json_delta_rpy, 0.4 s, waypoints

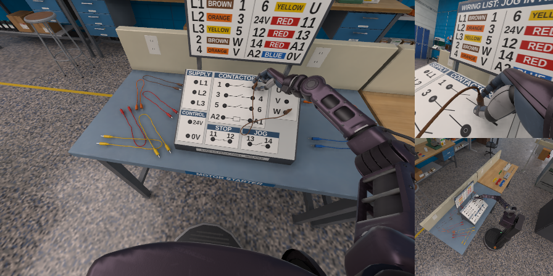R 666 -127 208, 23 64 -74, 85 24 47, 9, tips 11 24 104, 13 54 106, 6 38 53, -9 36 47, -19 36 43. Base. Head 6 55. Camera 124 5 583, 57 7 -82, 11 -99 0

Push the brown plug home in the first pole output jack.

{"arm": {"position": {"x": -12.7, "y": -1.7, "z": 18.0}, "rotation": {"roll": -15.7, "pitch": -6.5, "yaw": 4.5}, "grip": 0.19, "thumb": {"thumb_x": 0.8, "thumb_y": -4.3, "thumb_z": -0.1}, "index": {"index_x": 0.0, "index_y": 5.0, "index_z": -1.0}, "middle": {"middle_x": 0.0, "middle_y": -1.6, "middle_z": 7.5}, "ring": {"ring_x": 0.1, "ring_y": -2.7, "ring_z": 5.9}, "little": {"little_x": 1.1, "little_y": -2.7, "little_z": 5.2}}}
